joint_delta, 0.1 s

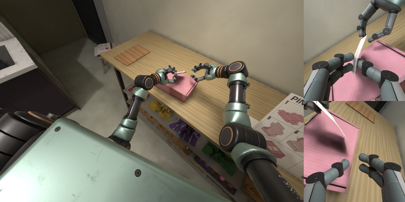R joints 50 -8 51 42 -73 -10, 726 15 134, 34 74 -58, 87 -1 49, 18, tips 0 -18 146, 12 16 146, -12 16 146. L joints 9 -5 109 28 -53 27, 645 119 159, 85 -41 -32, -52 -69 -50, 2, tips 0 10 144, 12 -9 145, -12 -9 145. Torso joints 696. Base. Camera 120 29 626, 51 23 -83, 41 -91 0

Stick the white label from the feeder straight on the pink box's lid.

R499500502500499501501t500500500i500500500m500500500 L499499501500500500499t500500500i500501500m500500500 B500500500
